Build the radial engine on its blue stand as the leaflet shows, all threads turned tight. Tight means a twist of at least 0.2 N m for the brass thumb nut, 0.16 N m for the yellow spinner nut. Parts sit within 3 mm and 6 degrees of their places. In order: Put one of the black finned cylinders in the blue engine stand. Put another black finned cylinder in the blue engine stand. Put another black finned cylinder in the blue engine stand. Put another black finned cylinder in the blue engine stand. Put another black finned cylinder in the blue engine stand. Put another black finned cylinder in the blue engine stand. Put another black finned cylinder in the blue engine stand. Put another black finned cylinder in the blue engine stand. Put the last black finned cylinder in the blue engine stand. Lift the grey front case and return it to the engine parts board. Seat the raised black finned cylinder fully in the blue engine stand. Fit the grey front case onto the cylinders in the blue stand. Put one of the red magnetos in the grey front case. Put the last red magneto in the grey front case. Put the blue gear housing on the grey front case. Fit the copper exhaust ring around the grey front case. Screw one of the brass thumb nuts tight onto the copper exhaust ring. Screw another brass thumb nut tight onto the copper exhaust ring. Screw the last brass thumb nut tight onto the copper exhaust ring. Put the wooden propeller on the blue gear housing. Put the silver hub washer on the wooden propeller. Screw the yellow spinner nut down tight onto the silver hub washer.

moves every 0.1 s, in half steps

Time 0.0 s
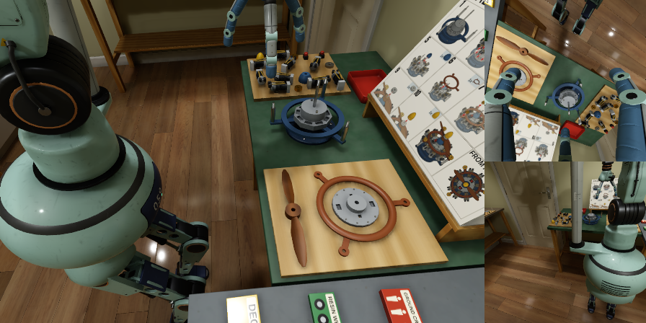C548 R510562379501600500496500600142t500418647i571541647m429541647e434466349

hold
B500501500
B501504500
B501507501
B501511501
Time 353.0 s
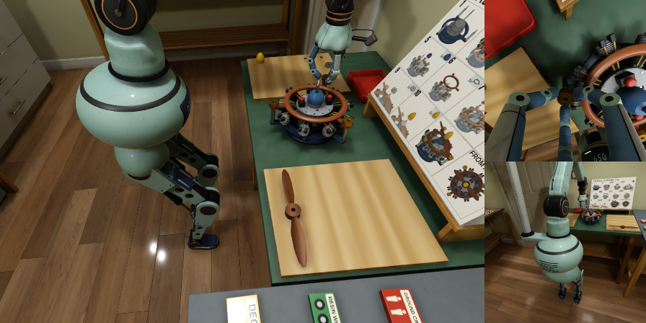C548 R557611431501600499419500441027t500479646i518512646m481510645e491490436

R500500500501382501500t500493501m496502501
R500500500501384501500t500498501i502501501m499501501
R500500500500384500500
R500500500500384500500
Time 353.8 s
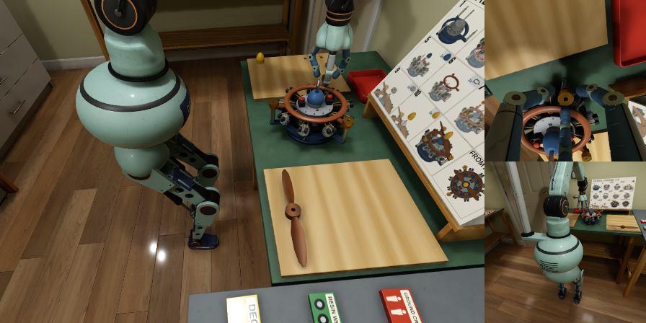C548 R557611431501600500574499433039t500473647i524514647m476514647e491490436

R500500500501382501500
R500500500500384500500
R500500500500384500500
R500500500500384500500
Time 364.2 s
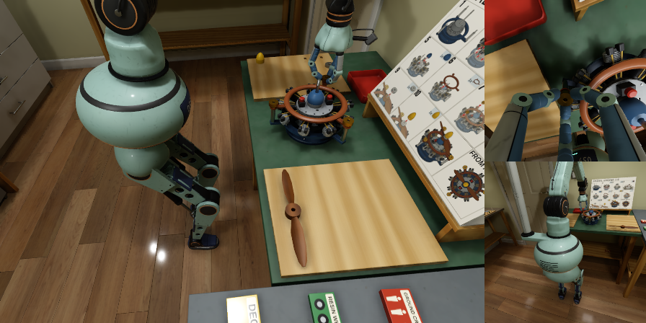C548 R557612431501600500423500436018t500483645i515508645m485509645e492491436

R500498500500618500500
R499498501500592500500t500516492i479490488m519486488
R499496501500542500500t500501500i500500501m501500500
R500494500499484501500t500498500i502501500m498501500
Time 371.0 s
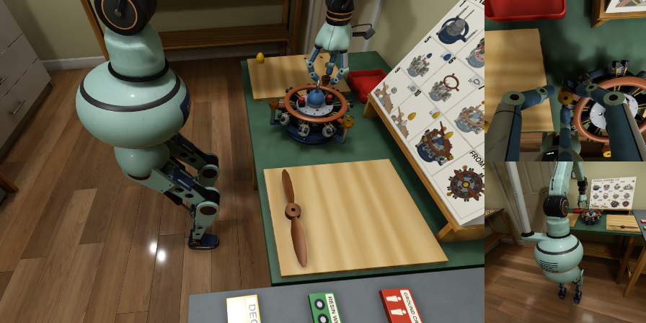C548 R557611431501600499452500412039t500472646i524514646m476514646e491490436

R500500500500384500500i500500501
R500500500500384500500
R500500500501384501500
R500500500501380501500
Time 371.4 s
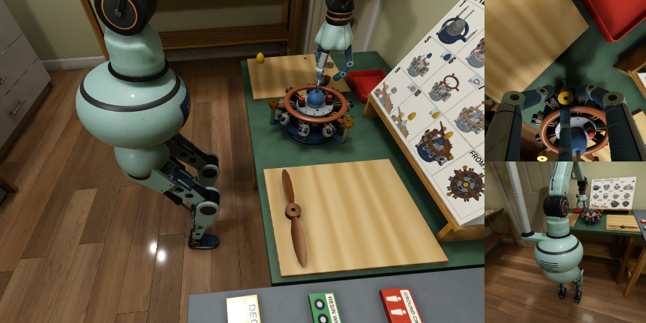C548 R557611431501600500547500412039t500472646i524514647m476514646e491490436

R501500499500382500500
R500500500500382500500
R500500500500384500500
R500500500500384500500
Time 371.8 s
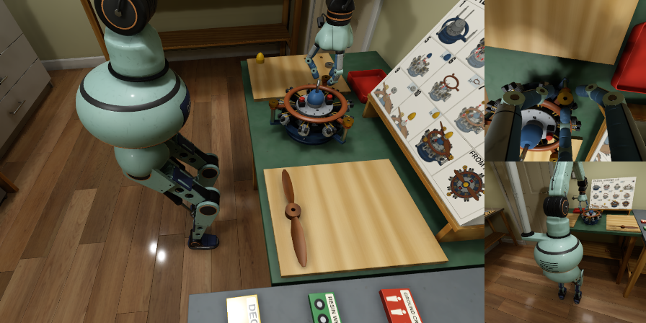C548 R557611431501600500595499470039t500472646i524514647m476514646e491490436

R500500500500382500500
R500500500500382500500
R500500500500382500500
R500500500499384501500
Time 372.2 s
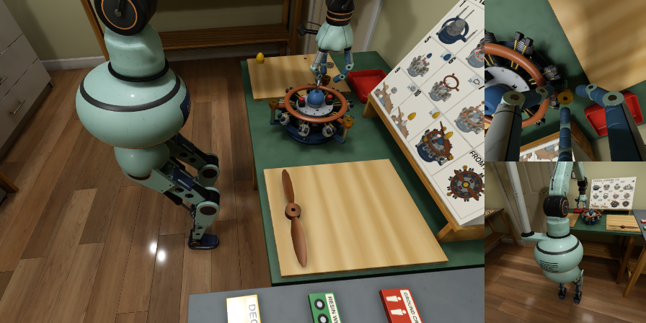C548 R557611431501600500583499556039t500472646i524514647m476514646e491490436

R500500500499384501500
R500500500501382501500
R500500500501380501500
R500500500500384500500
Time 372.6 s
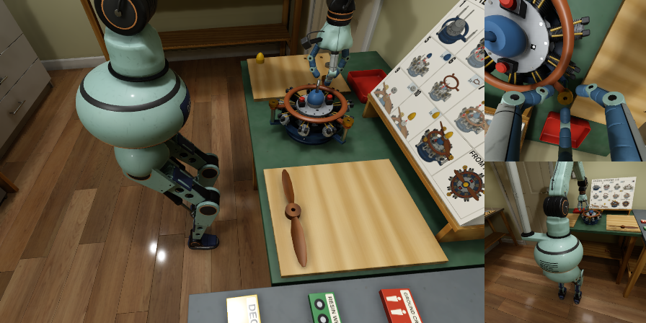C548 R557611431500600500498500600039t500472646i524514647m476514646e492490436

R501502501500384500500
R500504500500384500500
R500504500500384500500t500511500i489494499m510494500
R500504500500382500500i489494499
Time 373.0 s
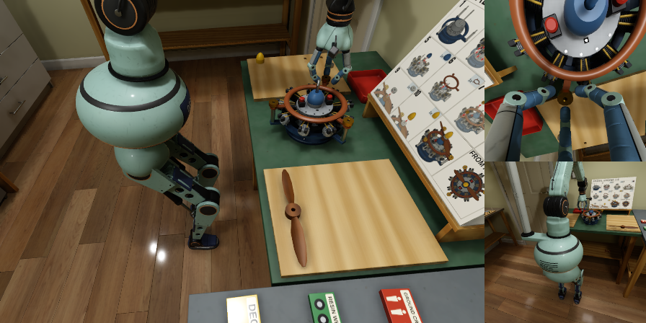C548 R557611431500600499422501562030t500477646i520511647m480512647e492491436

R500504500500408500500t500511500i490494500m510494500
R500502500500456500500t500506497i491494495m509495495
R500502500t500518489i477485483m523488484
Rt500528480i465478468m535481470
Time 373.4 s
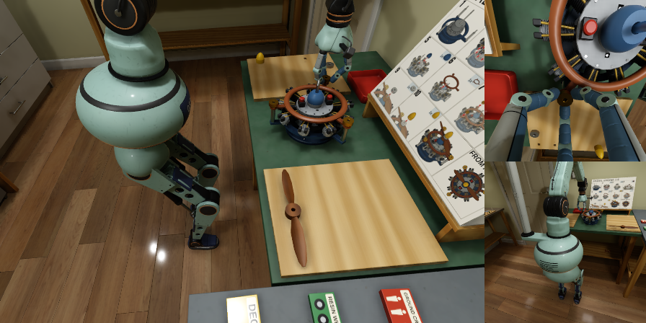C548 R557612431500600499407500536019t500482645i515509646m485508645e492491436

Rt500524486i470482477m529485478
R500498500500524500500t500520489i474484481m526486482
R500498500500564500500
R500498500500594500500
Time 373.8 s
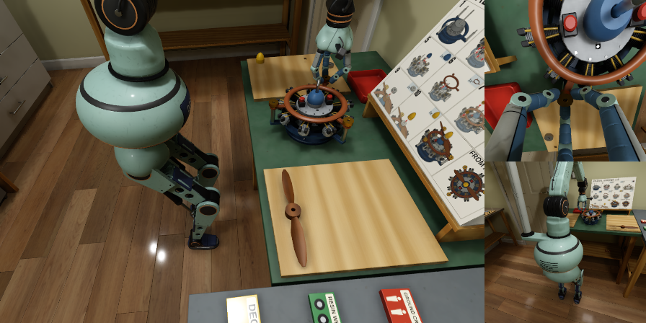C548 R557612431500600499423500563019t500483645i515509646m485508645e492491436

R500498500500604500500t500521487i472483478m527485480
R500500500499602499500t500524485i469481474m530483476
R500498500499604499500t500527482i466479470m533481472
R500498500500604500500t500528481i465479468m535481470
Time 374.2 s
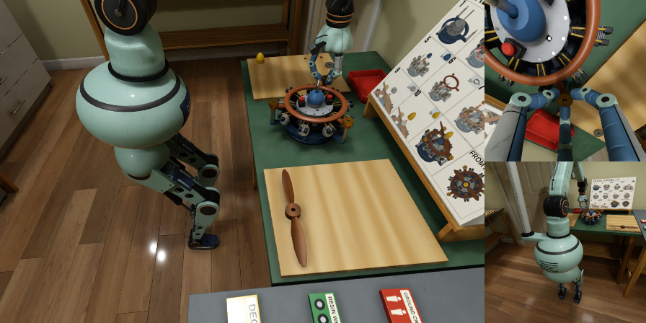C548 R557612431500600499490501600018t500483645i515509645m485508645e492491436

R500498500500606500500
R500498500500604500500
R500498500500604500500
R500498500500602500500
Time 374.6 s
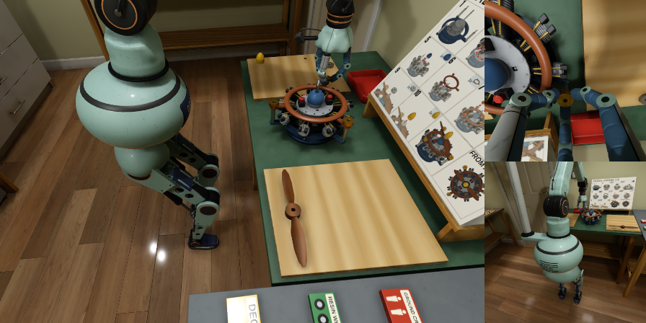C548 R557612431500600500563500578018t500483645i515509645m485509645e492491436

R500498500499604499500
R500498500499590499500
R500498500500568500500
R500498500500550500500
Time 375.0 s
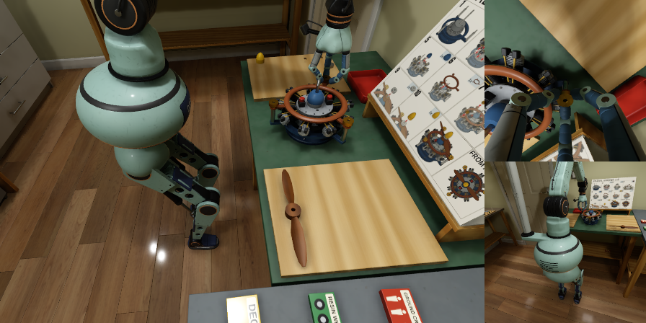C548 R557612431500600500596500528018t500483645i515509645m485509645e492491436

R500498500500544500500t500526484i467479471m532482473
R500498500500544500500t500520489i472483479m527485481
R500498500500544500500t500519490i474483481m525486483
R500498500500546500500
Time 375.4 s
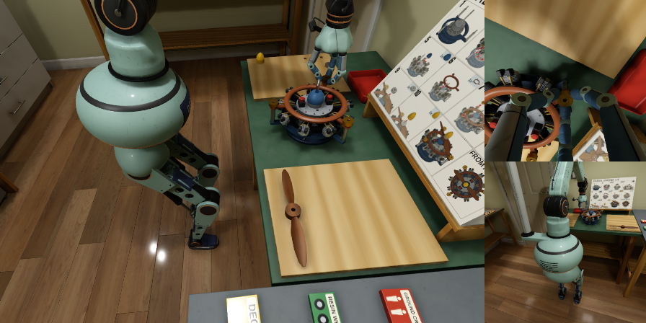C548 R557612431501600500600499494019t500482645i515508645m485509645e492491436

R499498501500544500500t500520489
R499498501500544500500
R499498501500544500500
R499498501500546500500t500523486i470482476m529484478
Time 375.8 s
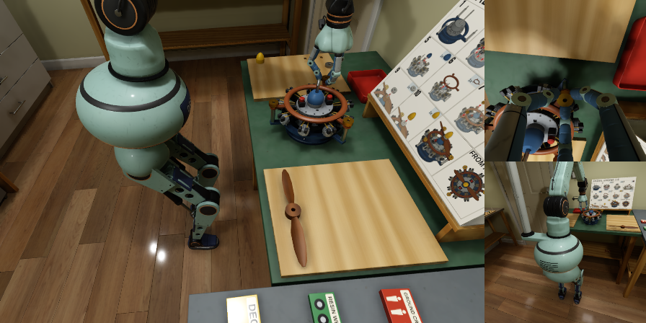C548 R557612431501600500592499461019t500482645i515508645m485509645e492491436

R499498501500544500500t500526484i467481472m532482474
R500498500500544500500t500529481i464479468m534480470
R500498500500544500500
R499498501500544500500t500526483i466480471m532481473
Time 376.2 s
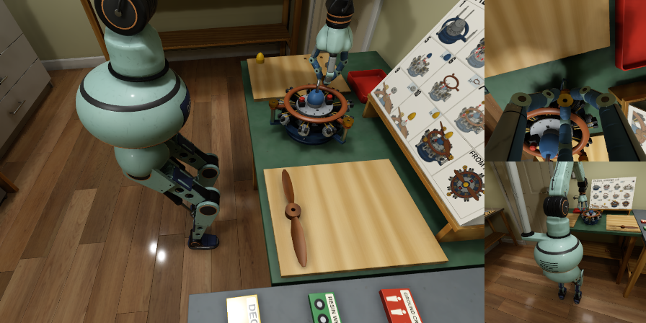C548 R557612431501600500577499436018t500483645i515508645m485509645e492491436

R499498501500546500500t500521488i472484479m526485481
R500498500500544500500
R500498500500544500500t500524486i468482474m529482477
R501498501500544500500t500527483i464481470m532479473
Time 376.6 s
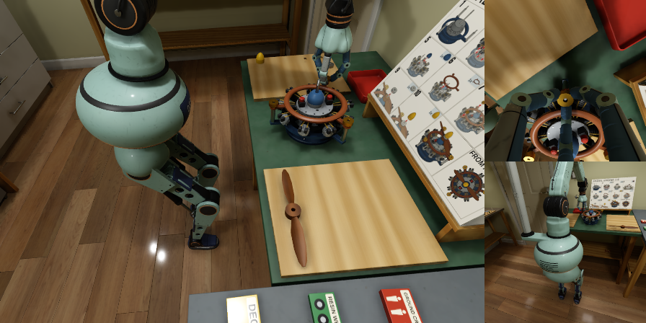C548 R557612431501600500548500412019t500483645i516507645m486510645e492491436

R501498501500546500500t500528481i463481467m533478470
R501498501500546500500t500528482
R501498501500546500500
R501498501500540500500i462482467m531477471
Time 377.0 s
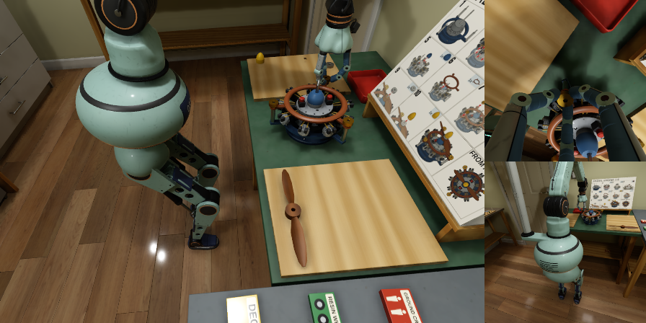C548 R557612431501600500520500402018t500483645i516505645m488512645e492491436

R500498500500526500500i462484468m530474471
R500498500500518500500t500523486i466489476m524475477
R500498500500516500500t500520489i468492480m521476481
R499498501500514500500t501524486i465491476m524473477
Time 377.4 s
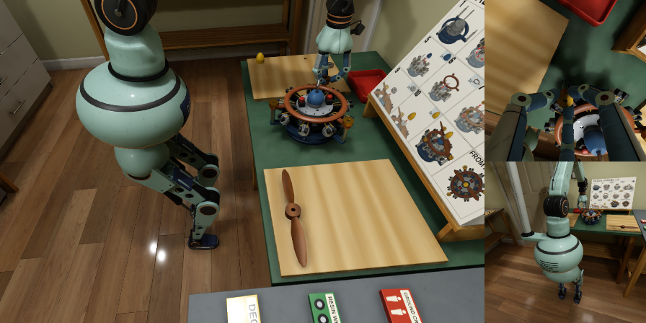C548 R557612431500600500502500400019t500483645i517504645m488513645e492491436

R499498501499514499500t501527483i462490471m527471472
R499498501499516499500t501528482i460489469m528469470
R499498501500516500500t501528482i460490469
R500498500500516500500t501528482m527468470
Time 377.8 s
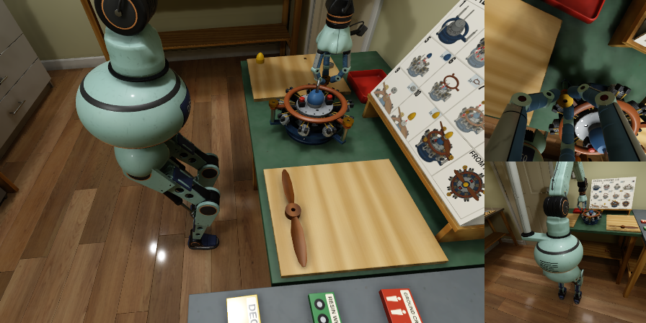C548 R558612431501600500492500400018t500483645i516503644m488513645e492491436

R497498500500516500500t501528482i459491469
R497498500500516500500t501528482i459492469m527467469
R500500500500500500500
Rt501528482i459493470m526466469
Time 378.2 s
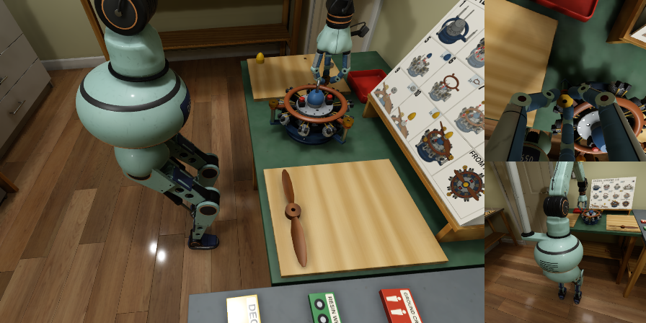C548 R558612431501600500488500401018t500483645i515506644m488513645e492491436

hold
hold
Rt501529481i465484471m527467469
Rt501528482i468483473m528468469
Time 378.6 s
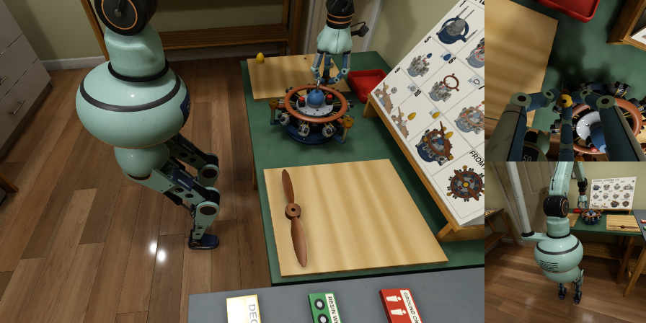C548 R558612431501600500488500401018t500482645i511511644m486511645e492491436

Rt500514493i482492490m516483488
Rt500499500i500500501m501500500
Rt500498500i502502500m498501500
R499500501t500496500i503503499m497502500
Rt500493500i507503499m493501500
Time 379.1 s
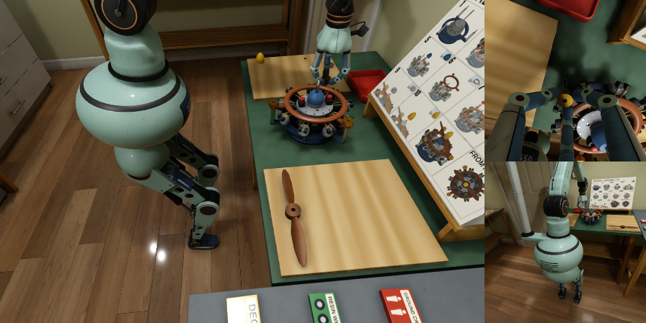C548 R558612431501600500488500401024t500480645i514513645m484514645e492491436

Rt500493501i509502501m491501501
Rt500496501m493500501
Rt500498501i505500502
hold
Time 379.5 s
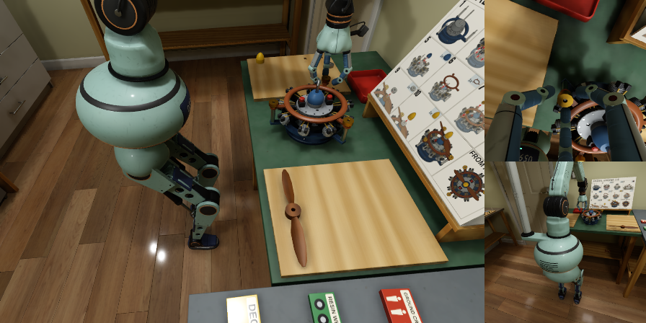C548 R557612431501600500487500401038t500473646i523515646m476514646e492491436

hold
R500498500
Ri500499500
hold
hold
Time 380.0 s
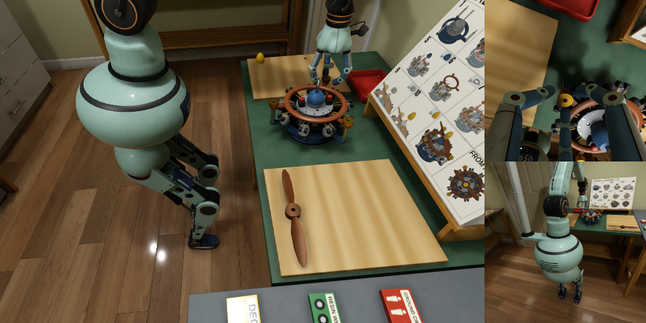C548 R557612431501600500487500401039t500473646i524514647m476514646e492491436

R500488500
R499472499
R495450490500498500500
R490432475500494500500t500494500i505503500m495503500
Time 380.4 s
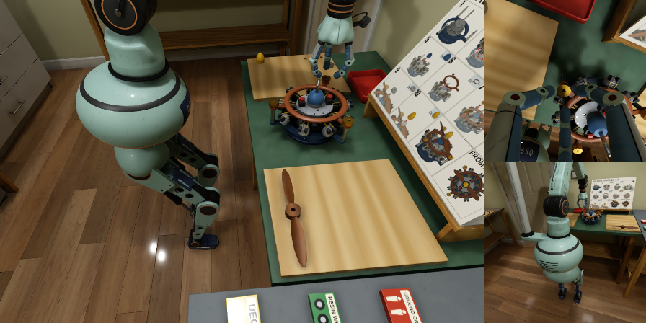C548 R557606430501600500488500401039t500473646i524514647m476514646e489488436

R484422447500488500500
R474430422500482500500
R469454407501478501500
R466474398500476503500
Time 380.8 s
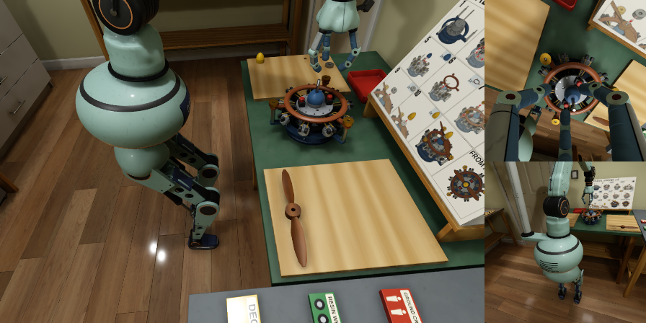C548 R551591412501600500503500400050t500467646i528516647m472517646e480481431

R464488394499476501500
R464496394500476500500
R466500395499474501500
R466502395499474501500
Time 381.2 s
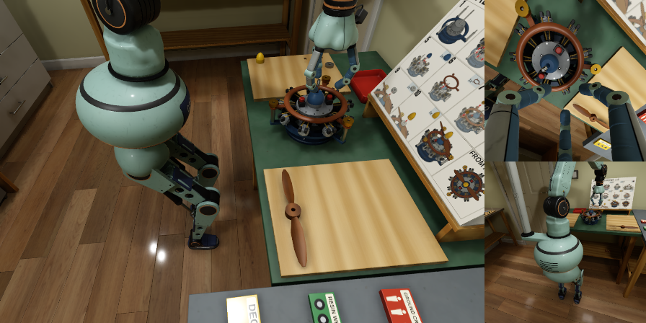C548 R543590389500600500522500402050t500467646i529517647m471517646e477480423

R466502395497476500500
R466506395499476499500
R466522395500476500500
R464540394499476501500
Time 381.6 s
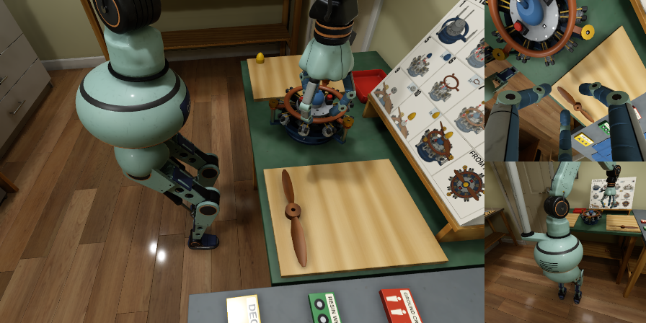C548 R535594366501600501539500408050t500467646i529517647m471517646e477483413

R466558395499476501500
R466572395497474500500
R467580397497476500500
R467580402499478499500
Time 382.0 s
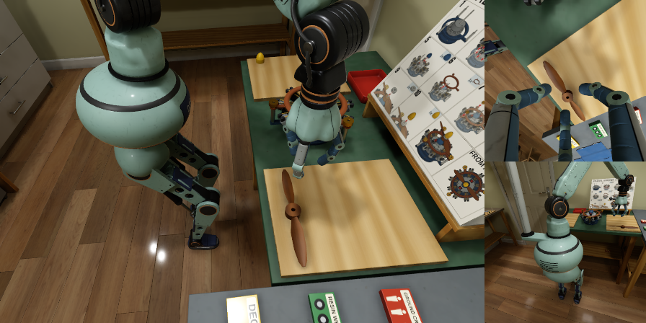C548 R528607346500600500553500415050t500467646i529517647m471517646e481493398

R474578422500482500500
R484570447497486500500
R492552473
R498534490
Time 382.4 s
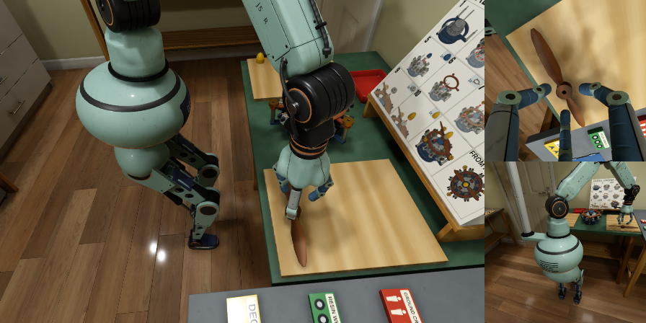C548 R523623333500600500562500422050t500467646i529517647m471517646e483503387

R501516499
R501506501500500500500
hold
hold
R496502496
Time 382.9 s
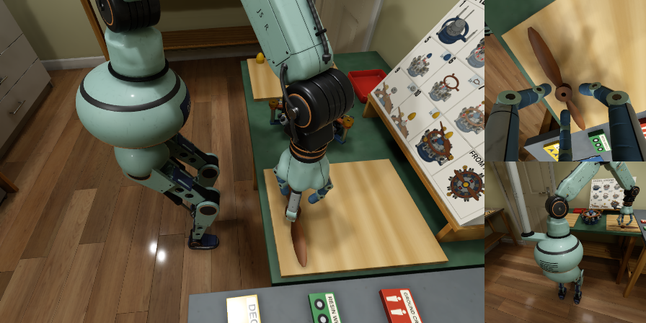C548 R524624333500600500562500422050t500467646i529517647m471517646e484504386

R493508493
R493518493
R496526496t500505500i495497500m505497500
R499524499t500511500i489494500m510494500
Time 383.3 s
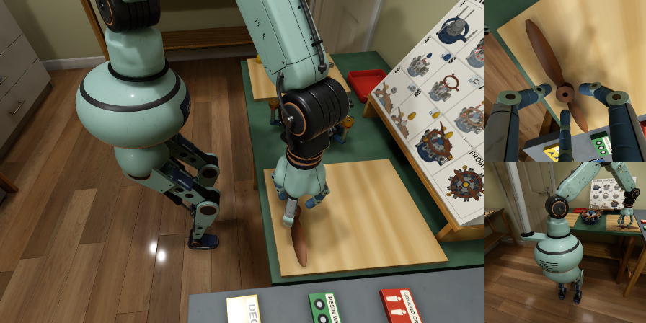C548 R522627332500600500562500422049t500468646i528516647m472516646e484506384

R500518500t500511500i489494500m510494500
Rt500502500i497498499m503498499
Rt500508497i489493495m511494495
Rt500515493i479488488m520489489
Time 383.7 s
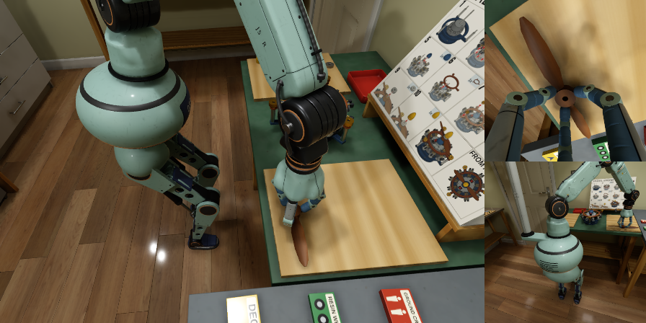C548 R522630332500600500562500422031t500476646i520511646m479511646e485507384

Rt500518492i477487487m522488488
Rt500513494i482490490m518491491
hold
R500498500t500512495i483490491
